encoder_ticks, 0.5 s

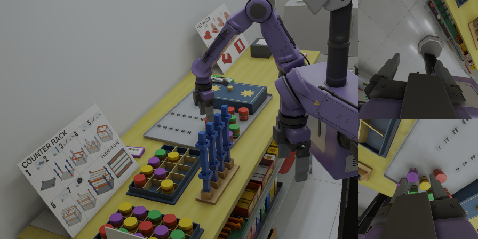R joints 163 7 -30 123 17 -45 -31, 372 -422 117, 0 1 -100, 14 -99 -1, 60. L joints 169 71 52 120 7 -145 105, 332 302 347, 0 0 -100, -1 -100 0, 94. Torso joints 740. Base. Camera 739 1169 1035, -14 -86 -49, -97 21 -11
3898,2130,1708,3450,2236,1539,1694,60,3968,2855,2635,3409,2122,395,3248,94,740,0,0,2048

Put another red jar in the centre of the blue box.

3923,2200,1455,3482,2242,1591,1398,60,3967,2855,2635,3410,2120,396,3247,94,740,0,0,2048
